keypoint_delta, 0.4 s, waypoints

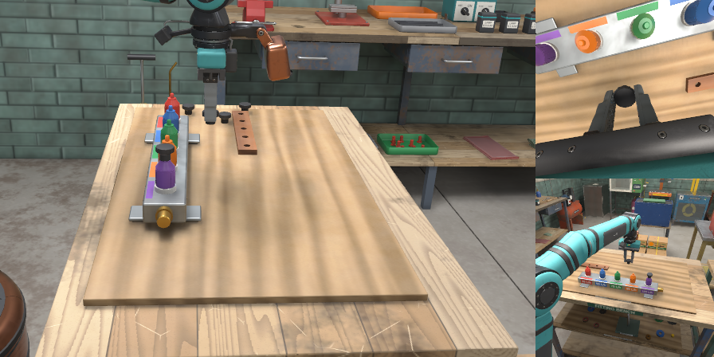R -87 370 1153, 0 100 1, -10 -1 100, 28. Camera 525, 2 40 92, 100 -5 0

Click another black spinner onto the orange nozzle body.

R433492454498500510500500488
